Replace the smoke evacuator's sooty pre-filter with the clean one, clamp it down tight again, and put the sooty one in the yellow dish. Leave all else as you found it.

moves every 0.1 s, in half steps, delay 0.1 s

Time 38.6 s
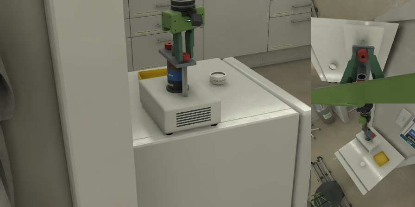C525 R517617557500600500430500429026e606503609

R500500500498418501500
R500500500498418501500
R500500500500418500500
R500500500500420500500
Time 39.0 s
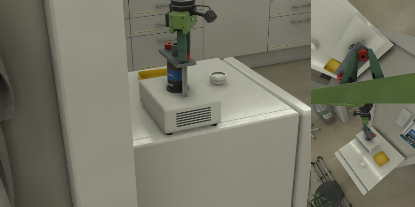C525 R517617557500600500483500401026e607503608

R500500500498420501500
R500500500498418501500
R500500500500418500500
R500500500500418500500
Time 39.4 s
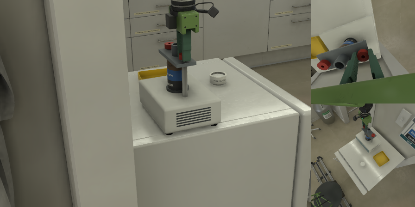C525 R517617557500600500542500409026e607502608

R500500500498418499500
R500500500499418498500
R500500500500418500500
R500500500498420499500
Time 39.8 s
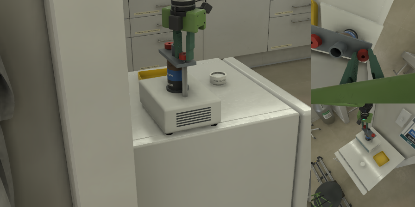C525 R517617557500600500582500443026e607502608

R500500500499420498500
R500500500500418500500
R500500500499418498500
R500500500499418498500
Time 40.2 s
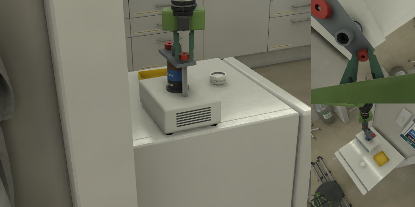C525 R517617557500600500600500499026e607502609

R500500500500418500500
R500500500500418500500
R500500500499418498500
R500500500500418500500
